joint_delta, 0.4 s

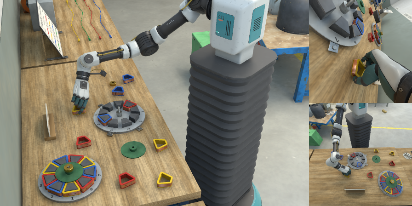R joints 28 36 57 68 -66 -97, 536 -480 19, 36 -19 -91, 47 88 0, 32, tips 15 13 124, 15 78 126, 6 44 74, -10 41 65, -21 39 59. Torso joints 444. Base. Camera 1367 843 1093, -59 -58 -57, -70 72 0

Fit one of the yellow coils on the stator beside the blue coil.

R487511544500489534484t502529494i502472493m500500495r500500496l501501496 B500500500
